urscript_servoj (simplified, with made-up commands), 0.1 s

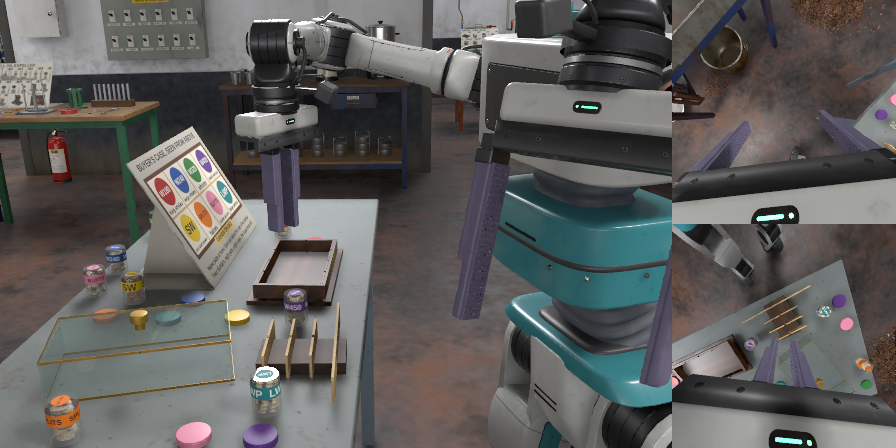R joints 106 37 -94 101 -77 93 -62, 448 -150 237, 0 0 -100, 81 59 0, 22. L joints 114 86 -81 122 -87 110 -115, 365 424 322, 26 15 -95, 50 -87 0, 128. Torso joints 404. Base. Camera 615 782 539, -24 -92 -31, -96 27 -3
right: servoj([1.8486, 0.6431, -1.6484, 1.7680, -1.3371, 1.6173, -1.0831])
right: rq_move(212)
left: servoj([1.9948, 1.4945, -1.4164, 2.1360, -1.5142, 1.9175, -2.0132])
left: rq_move(0)
set_torso([0.404])
set_base([0.000, 0.000, 0.0000])

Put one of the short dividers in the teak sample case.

right: servoj([1.8100, 0.6409, -1.6795, 1.7639, -1.3776, 1.5710, -0.9351])
left: servoj([1.9945, 1.4922, -1.4169, 2.1348, -1.5136, 1.9190, -2.0128])
set_base([0.000, 0.000, -0.0004])
